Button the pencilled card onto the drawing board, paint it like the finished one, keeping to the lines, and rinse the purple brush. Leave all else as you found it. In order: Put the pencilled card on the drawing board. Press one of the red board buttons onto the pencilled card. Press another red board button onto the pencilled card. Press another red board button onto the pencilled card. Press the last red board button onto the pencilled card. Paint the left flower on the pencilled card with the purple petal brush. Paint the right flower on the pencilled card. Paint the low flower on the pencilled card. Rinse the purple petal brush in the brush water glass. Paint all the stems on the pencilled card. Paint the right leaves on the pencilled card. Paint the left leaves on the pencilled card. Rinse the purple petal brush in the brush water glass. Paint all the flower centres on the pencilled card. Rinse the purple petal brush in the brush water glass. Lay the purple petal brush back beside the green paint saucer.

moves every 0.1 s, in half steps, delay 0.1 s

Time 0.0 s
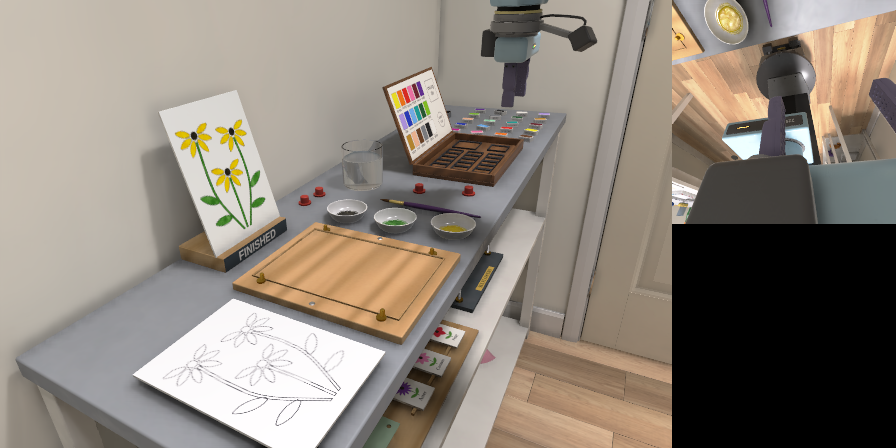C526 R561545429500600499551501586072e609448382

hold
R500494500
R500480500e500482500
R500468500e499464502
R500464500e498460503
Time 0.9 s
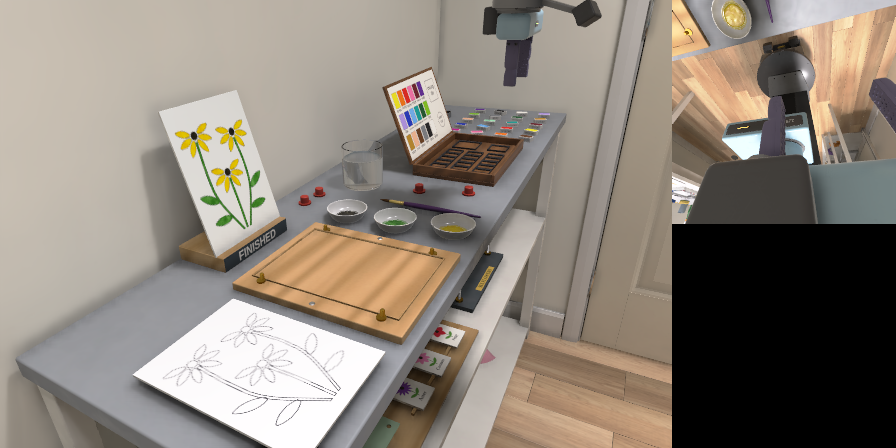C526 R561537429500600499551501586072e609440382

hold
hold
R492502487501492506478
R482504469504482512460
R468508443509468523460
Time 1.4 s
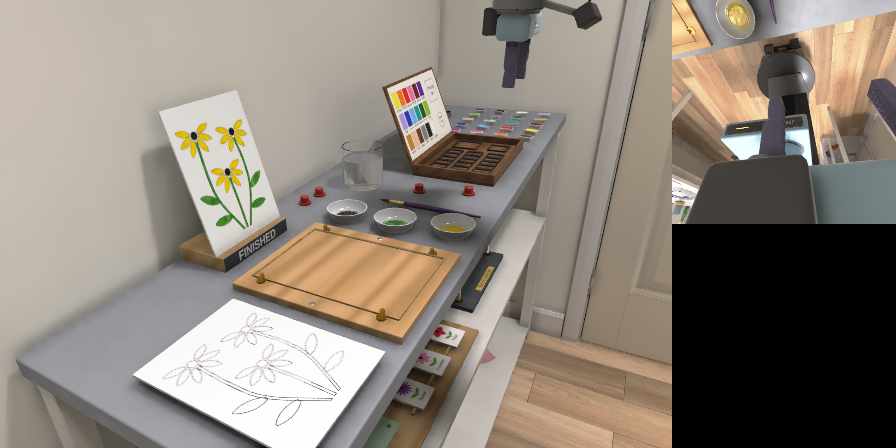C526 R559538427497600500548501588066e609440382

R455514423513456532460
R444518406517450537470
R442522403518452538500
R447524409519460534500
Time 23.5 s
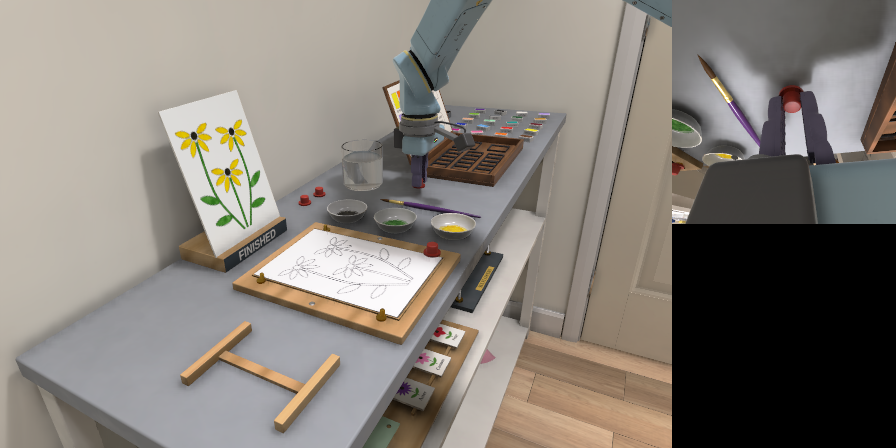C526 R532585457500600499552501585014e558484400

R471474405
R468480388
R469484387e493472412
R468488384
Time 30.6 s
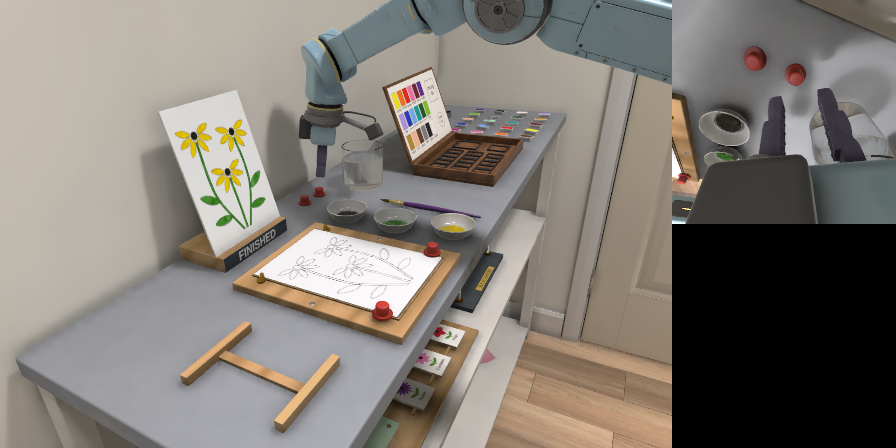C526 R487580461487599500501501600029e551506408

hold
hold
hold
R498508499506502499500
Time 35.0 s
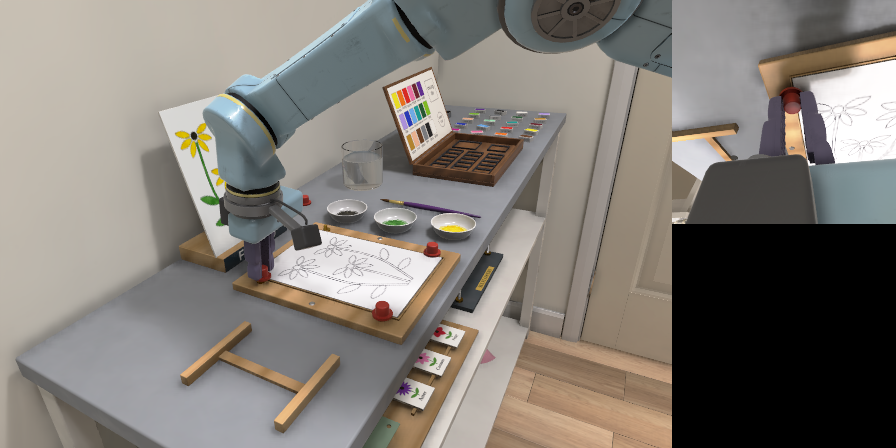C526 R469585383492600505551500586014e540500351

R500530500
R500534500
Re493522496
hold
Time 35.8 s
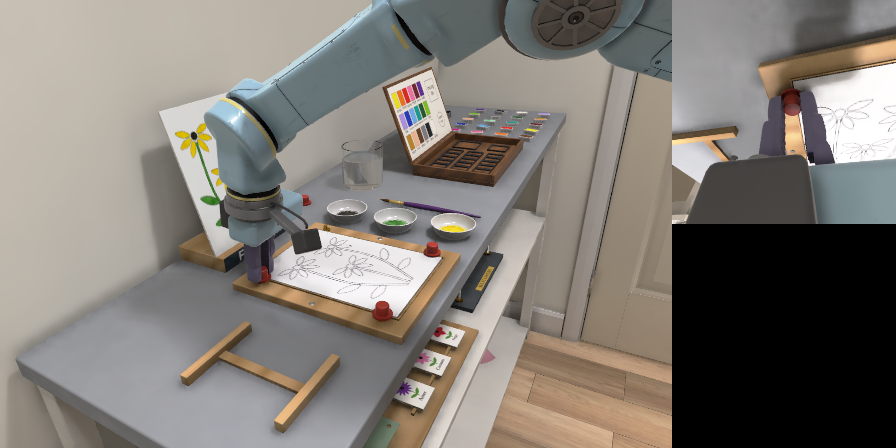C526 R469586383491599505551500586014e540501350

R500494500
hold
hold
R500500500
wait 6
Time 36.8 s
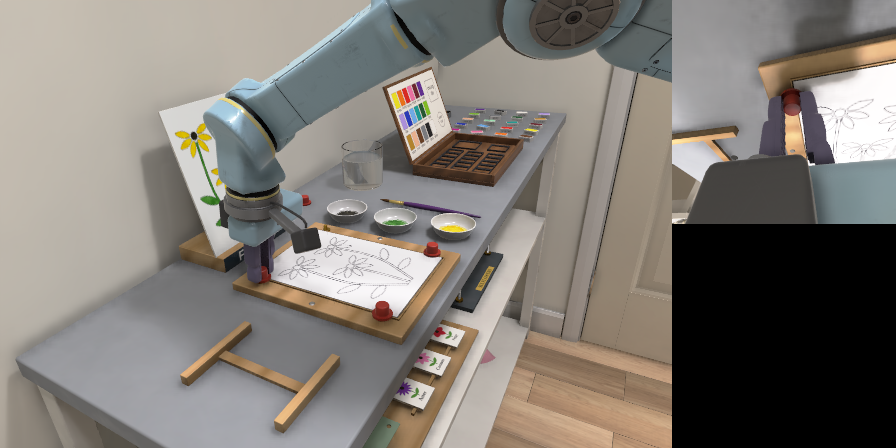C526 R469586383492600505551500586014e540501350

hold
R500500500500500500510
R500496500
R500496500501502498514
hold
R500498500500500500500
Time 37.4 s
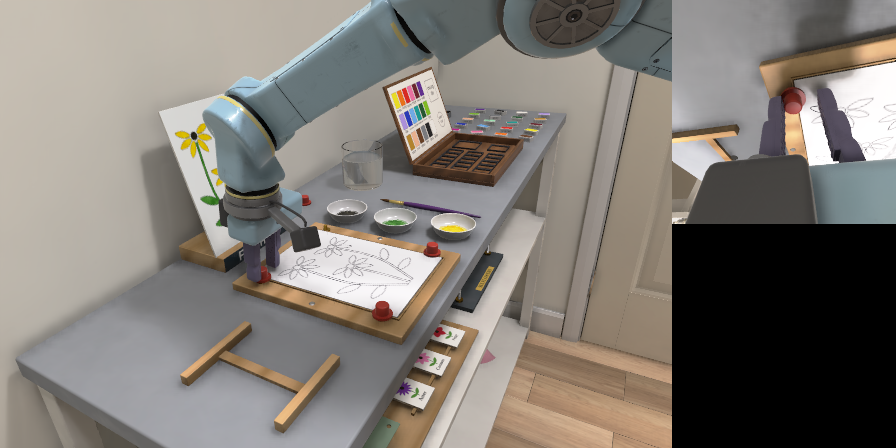C526 R469586383492600505551500586029e540501350

R500490500
R501480503
R503460514
R505440529
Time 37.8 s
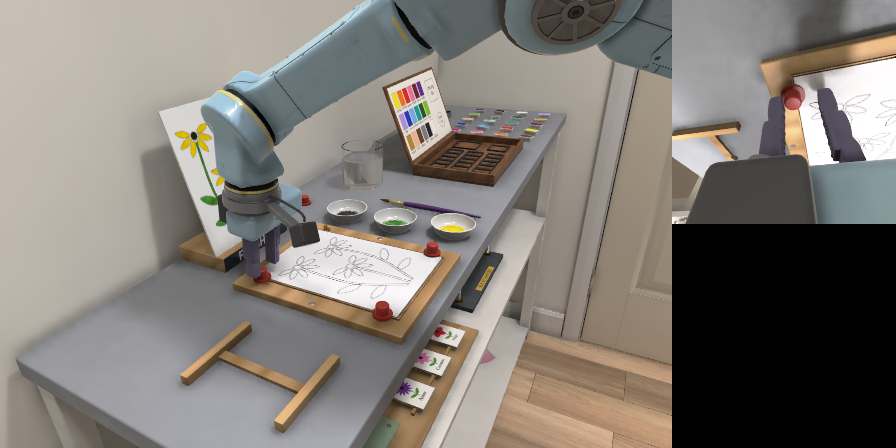C526 R469584383492600505551500586029e541500350

R509428549
R511424564502500501500
R514428578
R514436585
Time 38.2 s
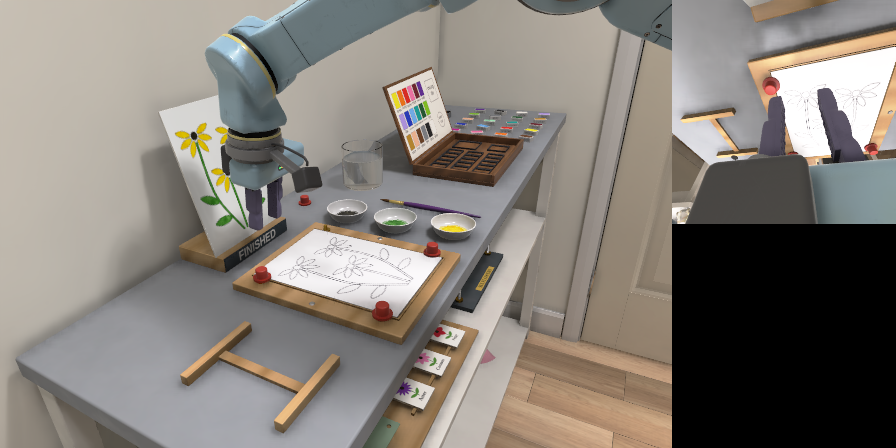C526 R470569393491599505551500586029e544492356

R516450596501500503500
R516466604
R516488604e502514563
R517510606502502501500
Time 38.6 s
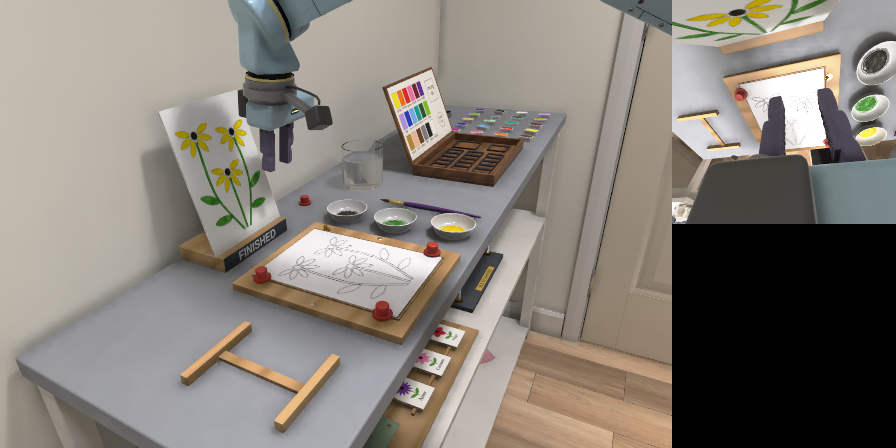C526 R473557416490599506551500586029e546490373

R517530602
R517546599501500503500
R513562590501500503500
R513570582
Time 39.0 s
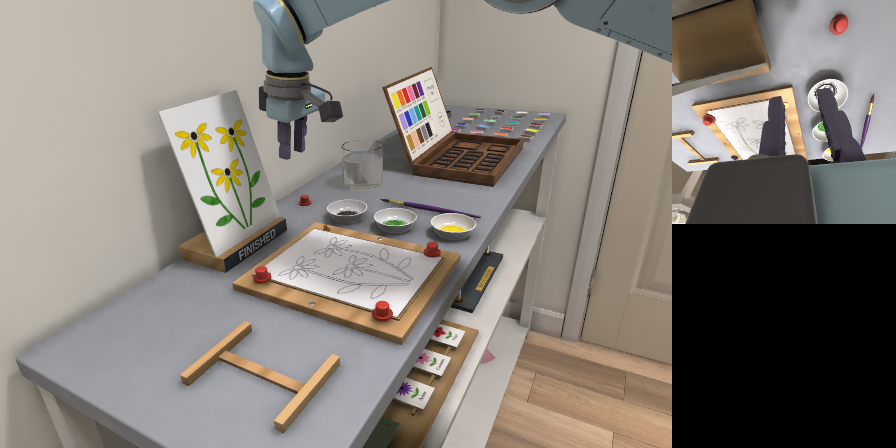C526 R476563435489599506552500586029e545496384

R511570567
R508564553
R505544529
R503524514
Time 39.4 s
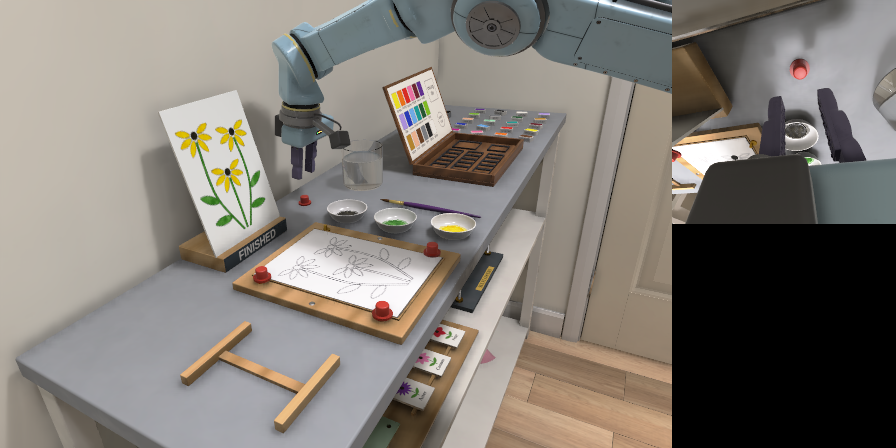C526 R479579451489599506552500586029e545509397

R500510504
hold
R500500500
hold
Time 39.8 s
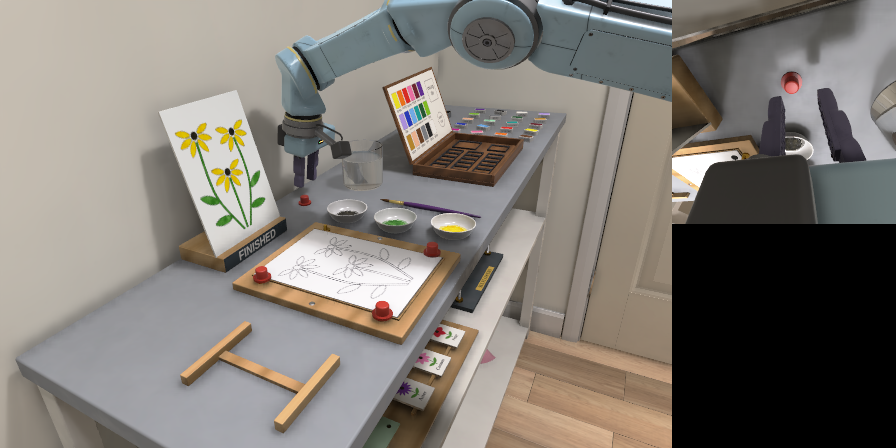C526 R479581452488599507552500586029e545510398

R500502500
R500512500
R498522499
R498532499
R498534499
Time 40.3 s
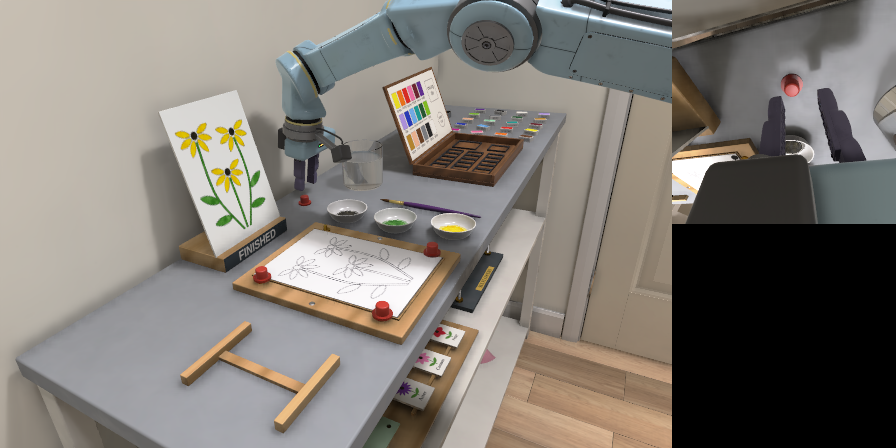C526 R479583452488599507552500586029e544511398

R500526500
R500516500502500501471
R500508500
R501502498500500500500
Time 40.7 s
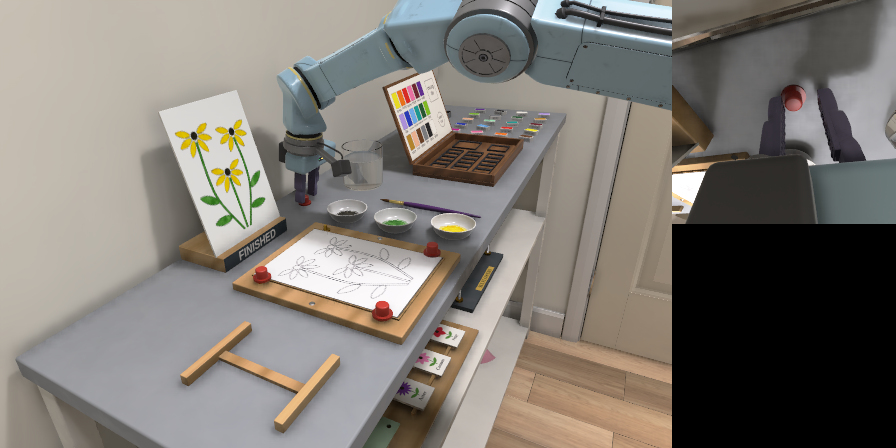C526 R478589452488599507552500586027e544514398

R500500500
hold
hold
R502498501
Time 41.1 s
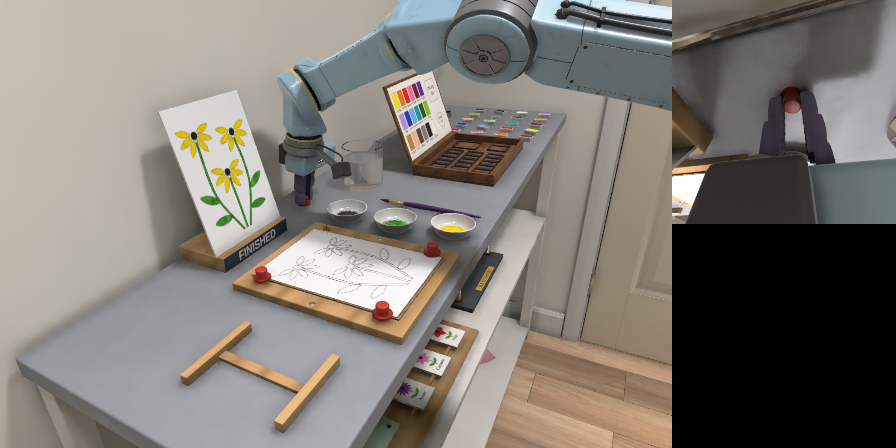C526 R478589452488599507552500586014e544514398

R500490500
R502478494
R507464478
R513454458e498440451
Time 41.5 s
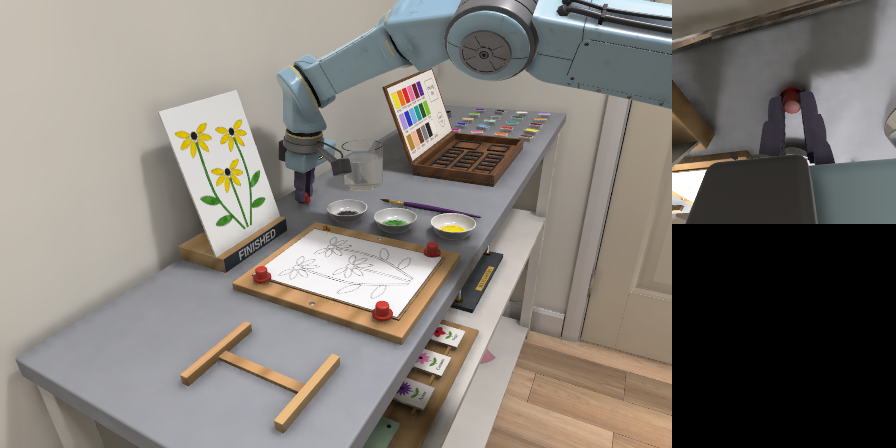C526 R479587452488599507552500585014e544513398

R518456428
R526466405
R530482391
R531498394
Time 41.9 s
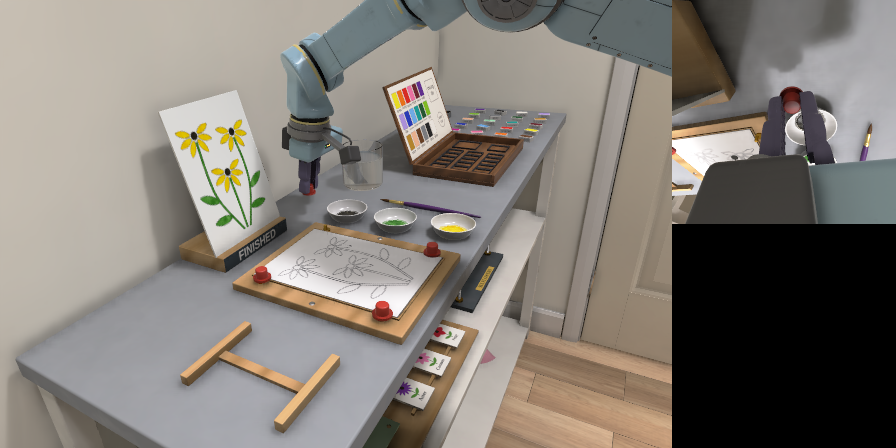C526 R483579437488599507552500585014e545496383

R524514411
R519520438
R509520468
R503514488
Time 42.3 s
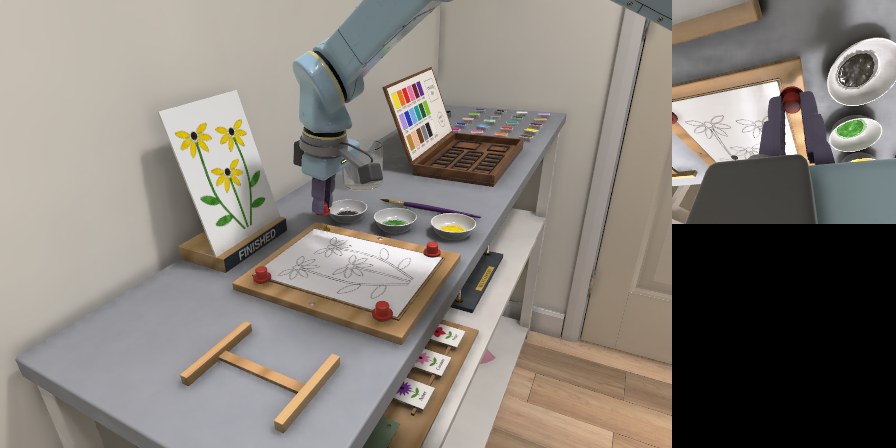C526 R489580419488599507552500585014e547487369

R499508497
hold
hold
R500502500
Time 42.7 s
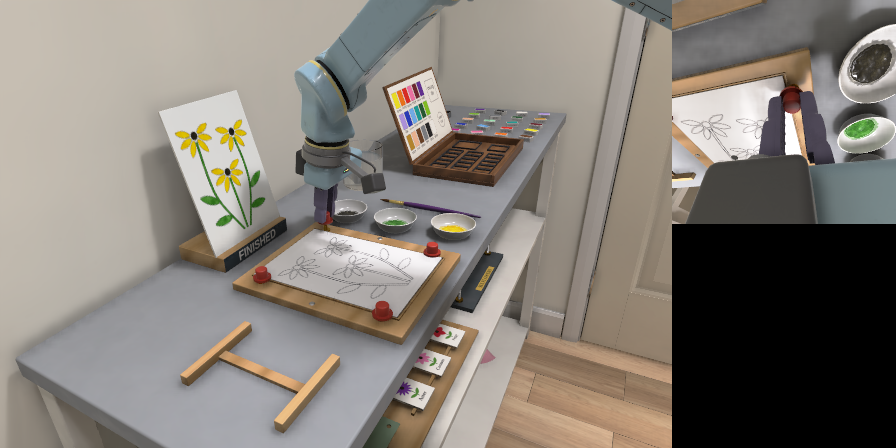C526 R489582417488599507552500585014e547487368

R501504498
R501508498
R501514498
R501520498
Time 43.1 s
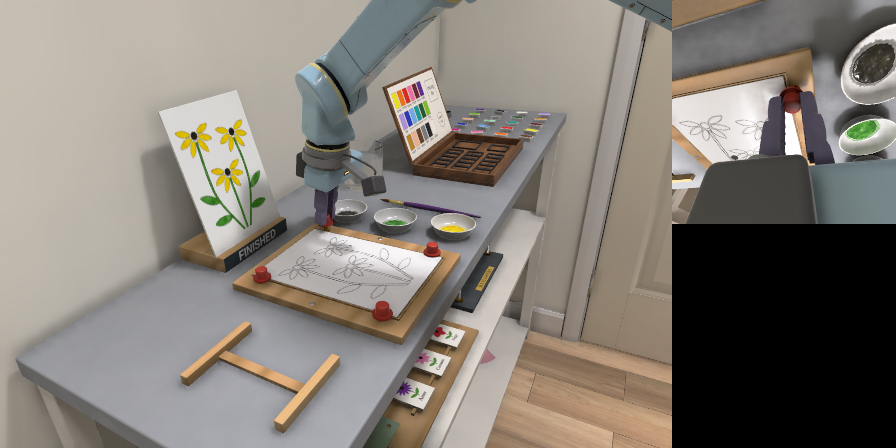C526 R489584417488599507552500585014e546488369

R500524500
R500524500
R500530500
R501534498
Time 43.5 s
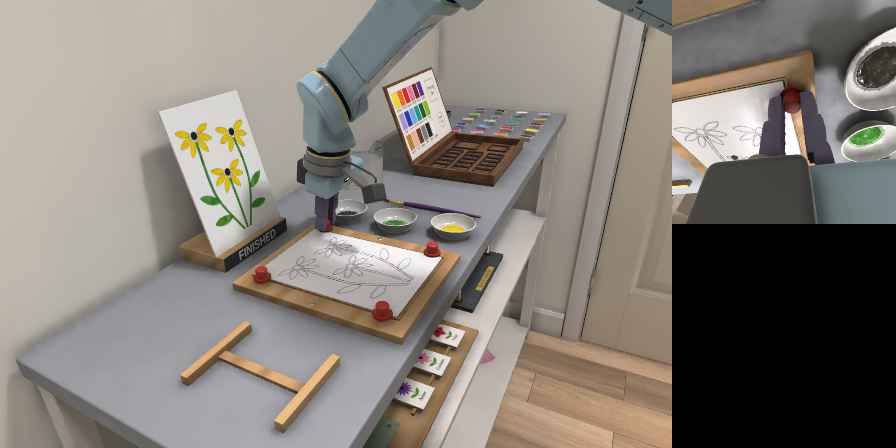C526 R489586417488599508552500585014e546489369

R501534498
R501532498497500498500
R501522498
R501514498
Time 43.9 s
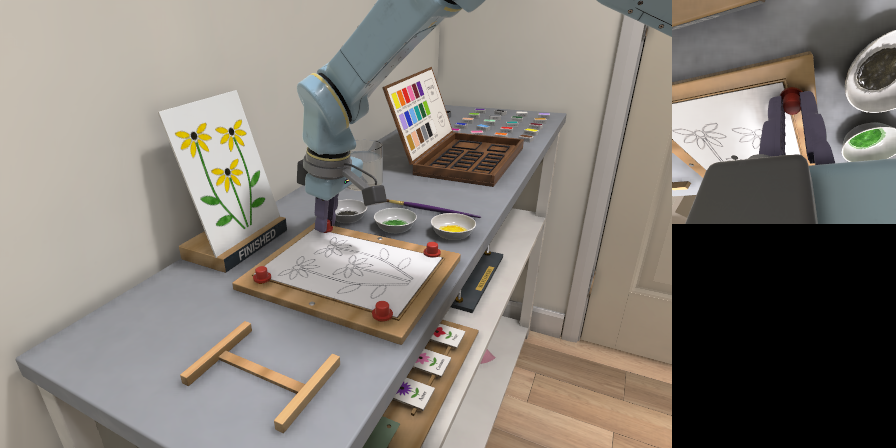C526 R489586417487599508552500586014e545489369

R501504498
R501496498
R501494498
hold
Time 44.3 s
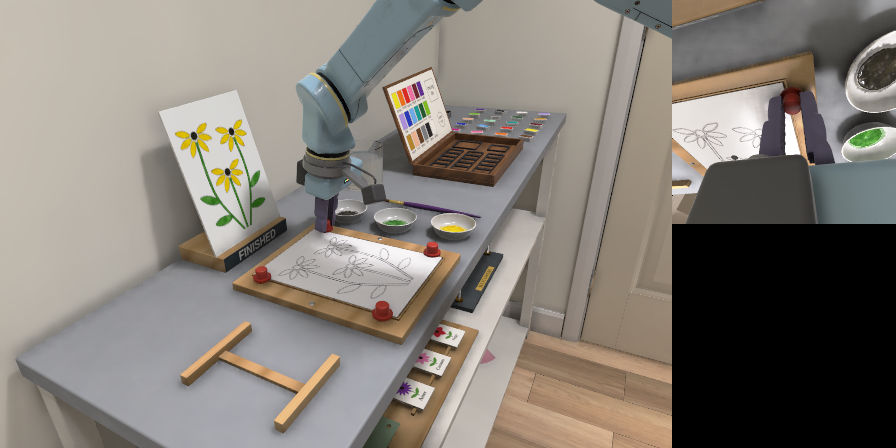C526 R489586417488599507552500586014e546489369

hold
R500500500500500500500
hold
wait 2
R501498498500500500510
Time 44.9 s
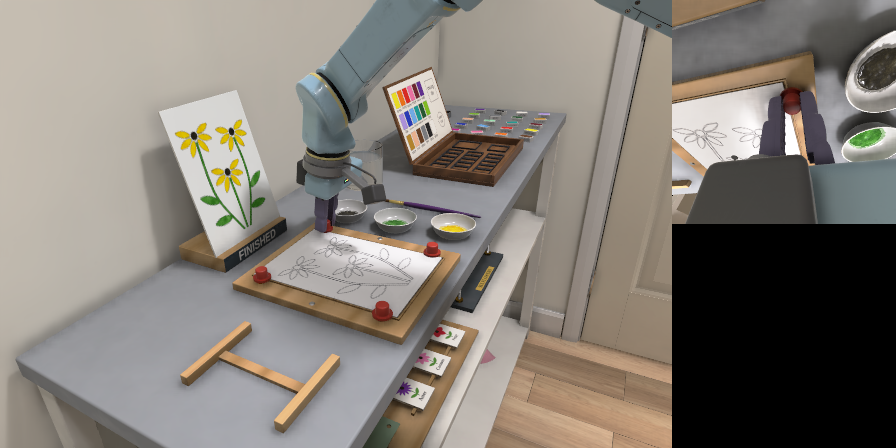C526 R489586417488599507552500586014e546489369

R501496498
R501494498500500500514
R500498500
R498498499
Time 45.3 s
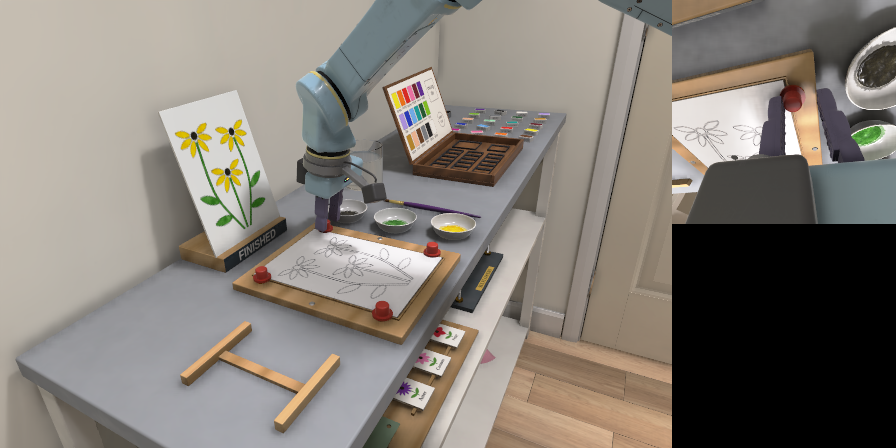C526 R489585417488599507552500586029e546489369

R500490500
R502478501499506502497
R508470505498518506500
R515468510496536509495
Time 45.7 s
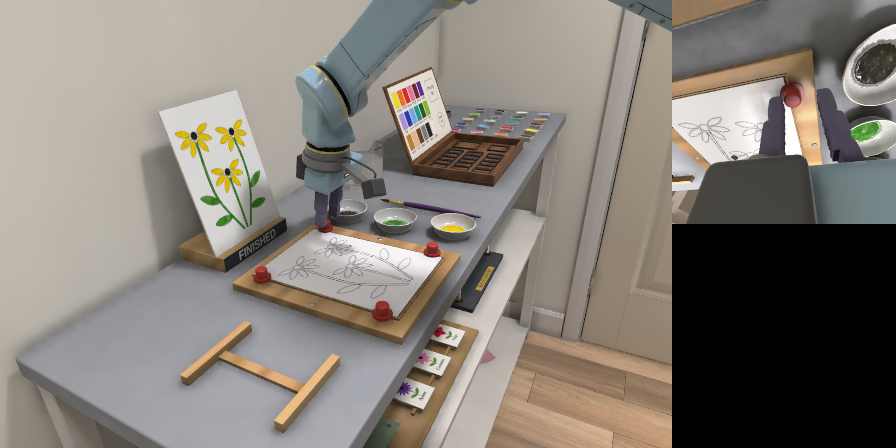C526 R489583417488599507553500585026e547487369

R521472516496554514500
R527480520495566518500
R529484521493572522500
R531486522492572523500e511482483
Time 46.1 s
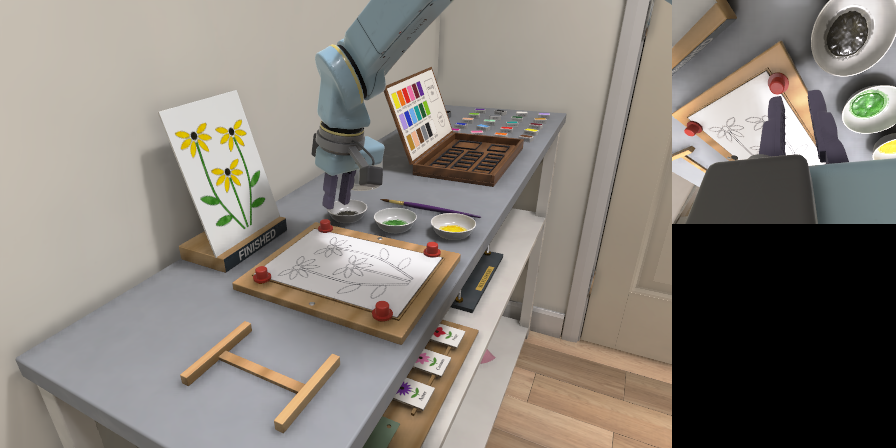C526 R494577420481598510580509559021e550481366

R530490524489572524500
R530492524488572526500
R530492524485570526500
R531492522484572528500
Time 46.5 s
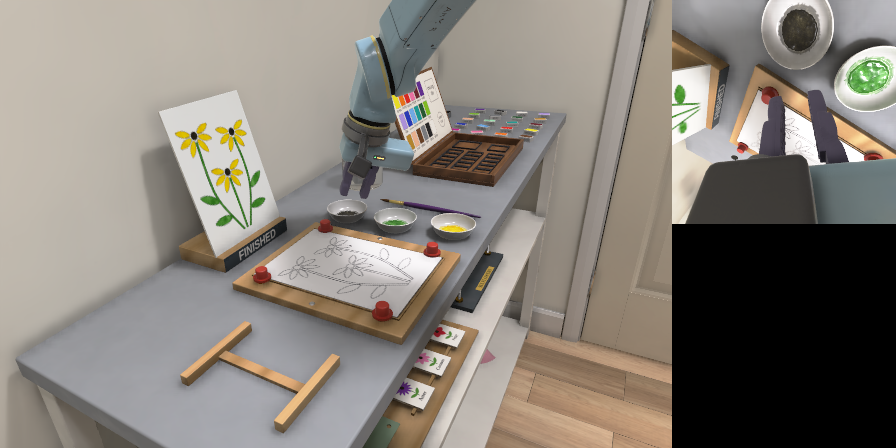C526 R501574426469594517595531501021e553476364

R532494523483570527500e512486503
R531496522481568529500e510488507
R530498524479566532500e511486512
R530500524477566532500e510490514
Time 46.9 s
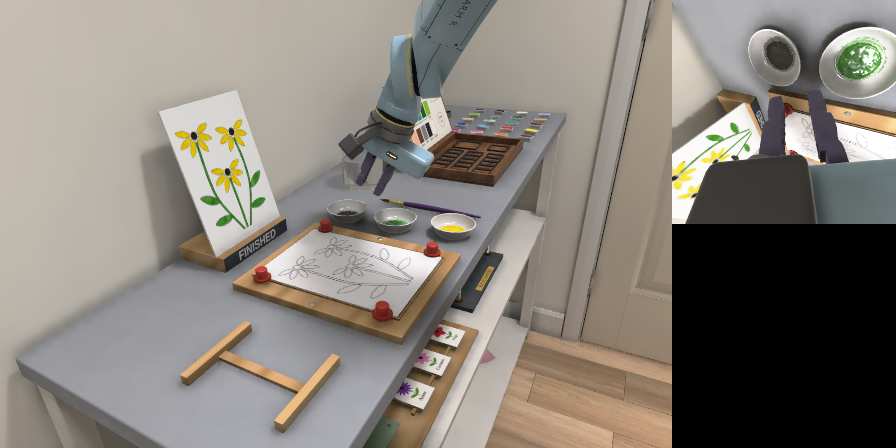C526 R508573431460589523573546450021e556473366

R531502522475566531500e507494512
R531500522474564533500e502498511
R530502524473562535500e500500512
R530506524472562536500e499504516
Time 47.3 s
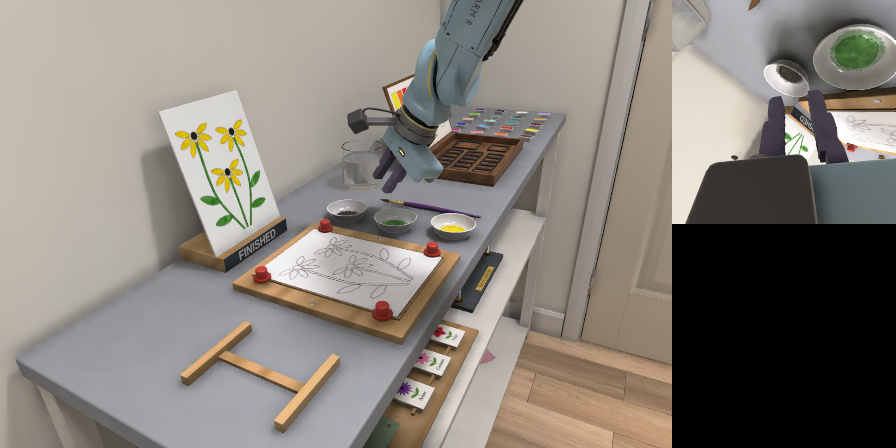C526 R514573435453584528534546418021e557472368

R531508522471560538500
R532510523469558537500
R536514526467556536500
R539518528469552537500
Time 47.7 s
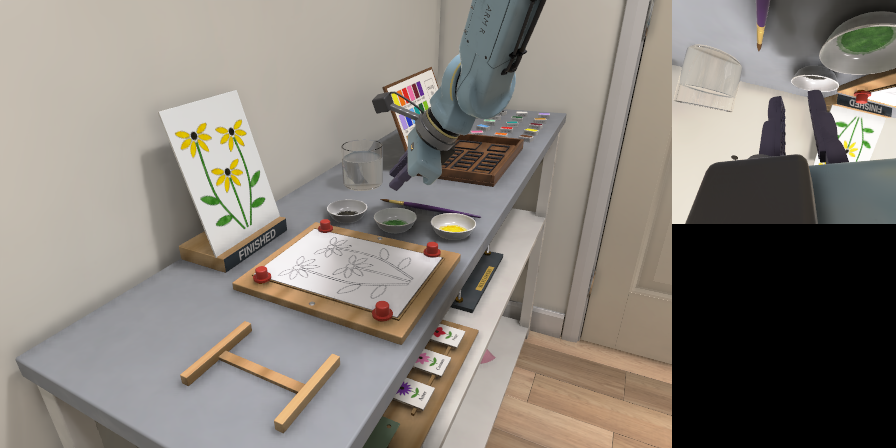C526 R520575440445577533482527406021e557473372

R538526527476538530500
R529528521484526518500
R517522511492512509500
R506512502498504503500
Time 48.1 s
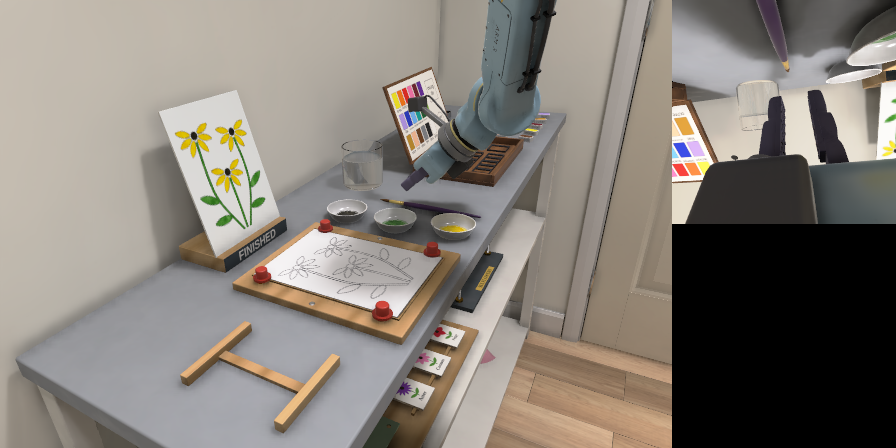C526 R528580446440571537449501414021e555477382

R502506501
hold
hold
R498506499
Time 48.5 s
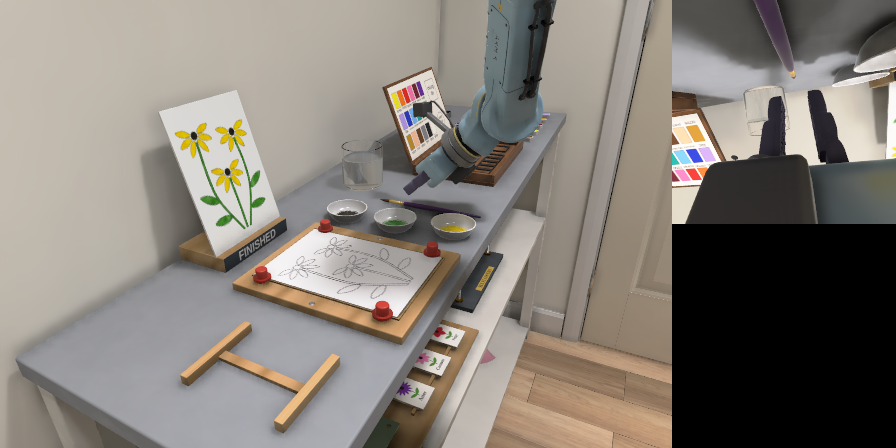C526 R529582447440570537448501415021e555478382

R497512498498498499500
R496520500
R496524500
R497524498
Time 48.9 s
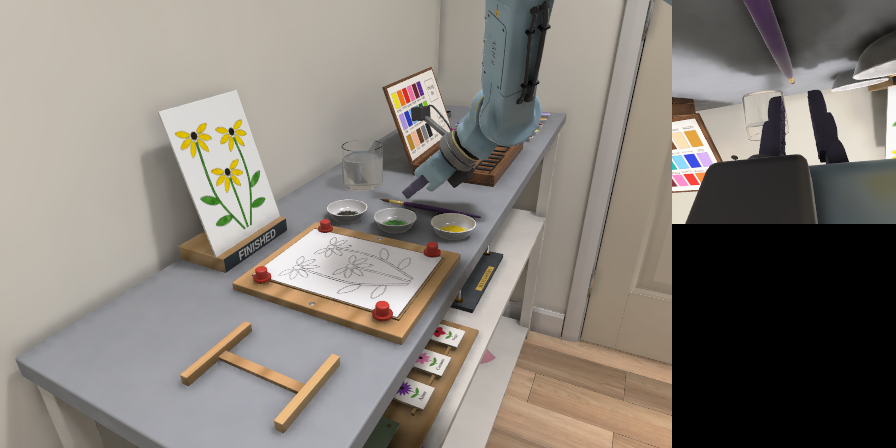C526 R528584446440571536449500414021e554480383

R499518497
R501514498
R498510499500500500479
hold
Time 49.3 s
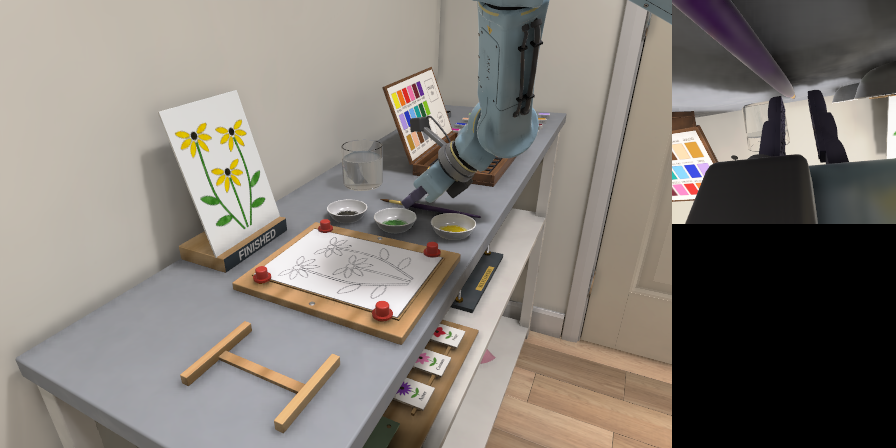C526 R528588446440571536449500414021e551484383

hold
hold
hold
hold
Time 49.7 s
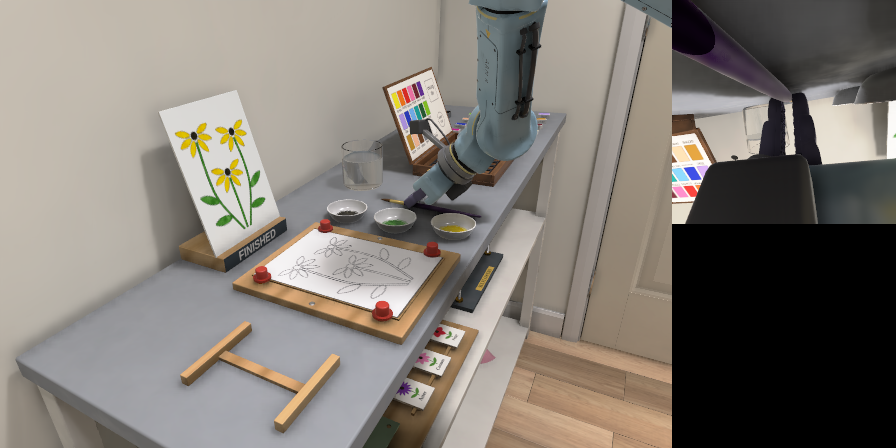C526 R528589446440571536449500414007e551485383

hold
R500492500
R501482498501500498500
R502472497504494493500
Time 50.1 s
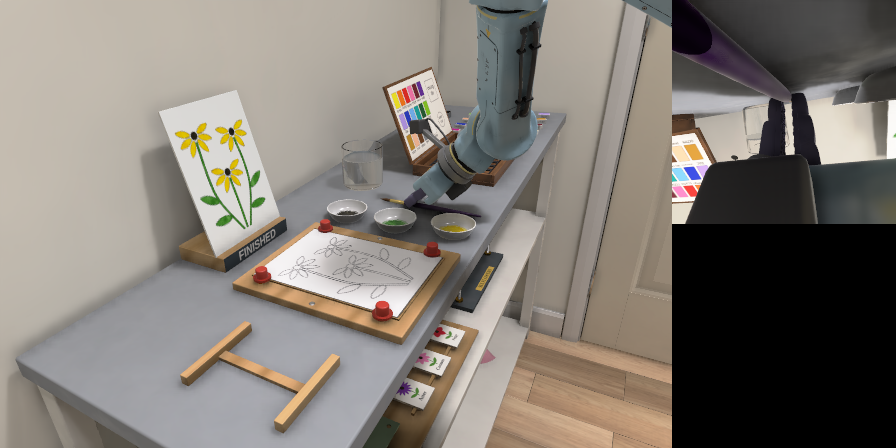C526 R528588446440571536449500414007e551484383

R500464496509484489500
R501464491519470479500
R501468487524460470500
R502472482527452465500
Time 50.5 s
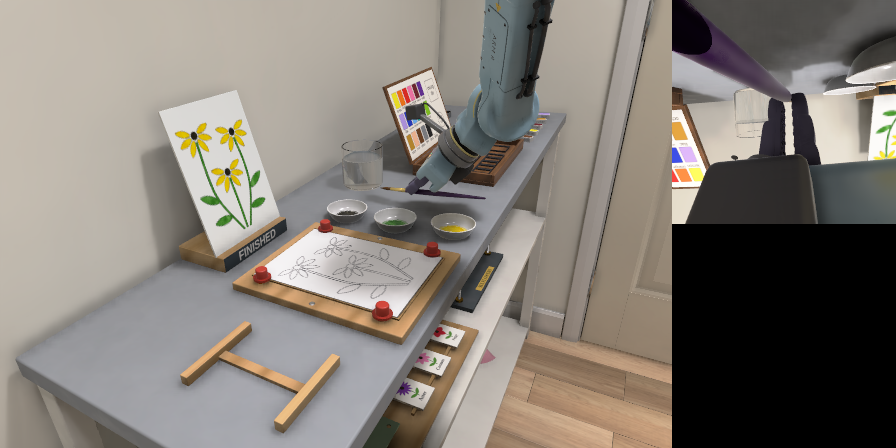C526 R528581445442574535460512409007e555478380

R504474483530446465500
R502476482530444465500
R502480482528442464500
R504482483526442464500
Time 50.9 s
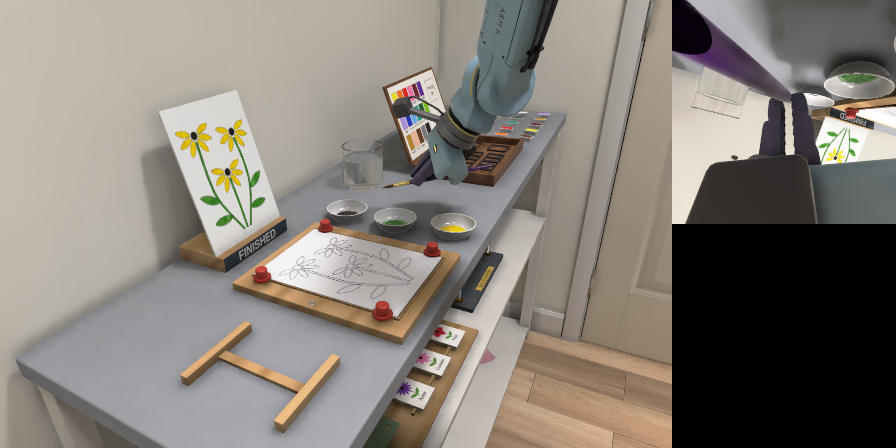C526 R529576441449581530504537407007e558472373

R504482483525440466500
R502482482523440468500
R502484482521440468500
R502486482520438470500
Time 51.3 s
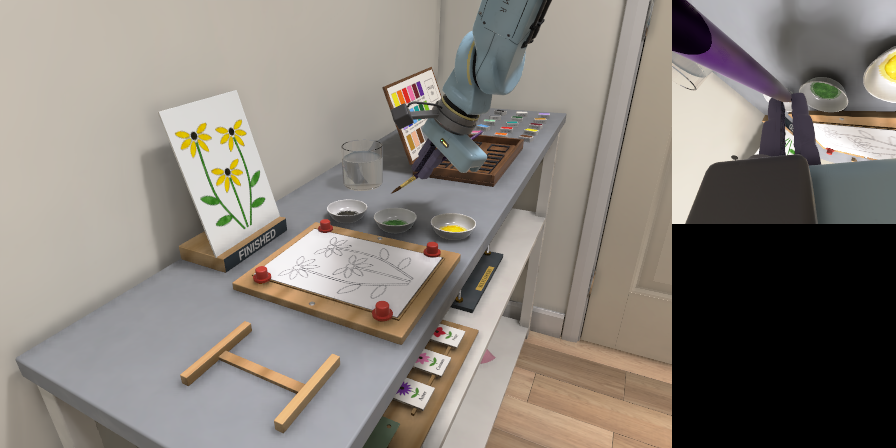C526 R529571437458587525553546429007e561468370

R502486482519436471500
R503488481516434472500
R503490481514434471500
R505492482513434473500e504494491
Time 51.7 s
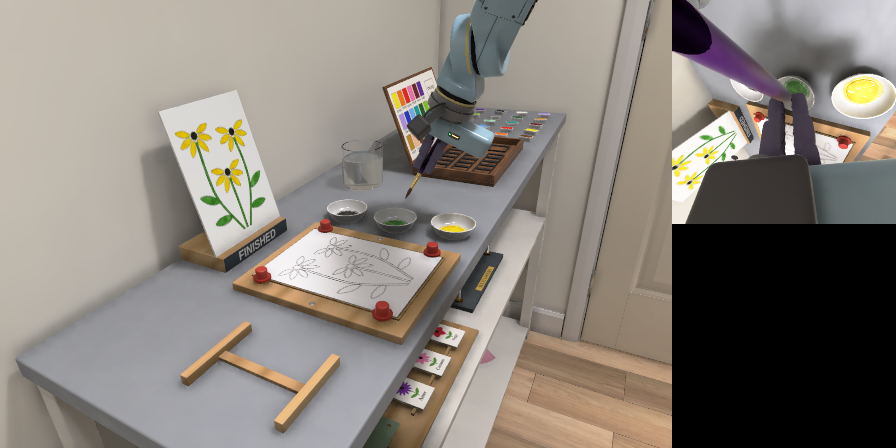C526 R530568433468593519590536476007e565463368

R502492482512432474500e503496492
R503494481509432475500
R505496482508432477500
R502496482504432479500
